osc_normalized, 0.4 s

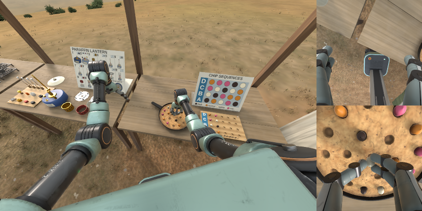R 563 -272 56, 0 0 -100, 41 91 0, 5, tips 0 -12 145, 12 10 146, -12 10 146. L 628 151 267, 0 0 -100, 0 -100 0, 126, tips 0 75 145, 12 -74 147, -12 -74 147. Base. Camera 128 -18 793, 59 -14 -79, -23 -97 0

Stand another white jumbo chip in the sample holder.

[-0.211, -0.282, 0.163, 0.000, 0.000, 0.000, 1.00, 0.000, 0.000, 0.000, 0.000, 0.000, 0.000, 0.000, 0.000, 0.000, 0.000, 0.000, 0.000, 0.000, 0.000, 0.000, -1.00, 0.000, 0.000, 0.000, 0.000, 0.000, 0.000, 0.000, 0.000, 0.000, 0.000, 0.000, 0.000]
